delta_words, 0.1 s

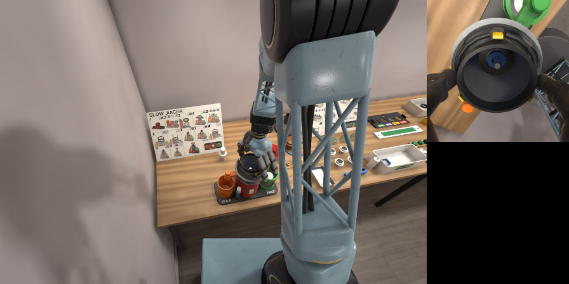R 176 729 506, 1 100 -3, 66 -3 -75, 101, tips 0 -64 176, 30 103 173, 0 60 178, -30 97 175. Base. Camera 985, 0 76 65, 100 0 0

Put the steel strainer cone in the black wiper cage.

R up 3 tipaway 0 open 5t500494501i500512492m500504500r500515490 B500500500
